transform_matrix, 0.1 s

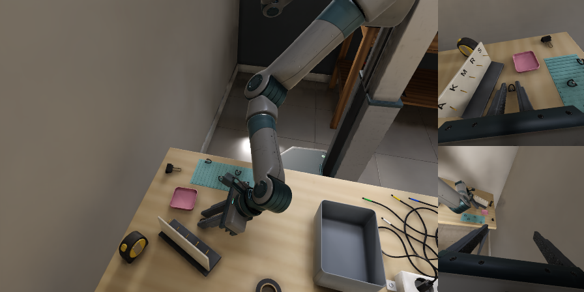R 509 23 442, 46 78 -43, 88 -36 30, 128. L 479 683 17, 66 -6 -75, -8 -100 0, 25. Camera 362 1061 739, 13 -68 -72, -98 -18 -1
right matrix: -0.082 0.883 0.463 0.509 0.519 -0.359 0.776 0.023 0.851 0.304 -0.429 0.442; gripper: 0.128
left matrix: 0.750 -0.085 0.656 0.479 -0.061 -0.996 -0.059 0.683 0.658 0.004 -0.753 0.017; gripper: 0.025

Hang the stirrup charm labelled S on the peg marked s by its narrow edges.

right matrix: -0.082 0.882 0.464 0.509 0.519 -0.359 0.776 0.023 0.851 0.304 -0.428 0.442
left matrix: 0.751 -0.076 0.655 0.479 -0.054 -0.997 -0.054 0.683 0.658 0.005 -0.753 0.016; gripper: 0.022
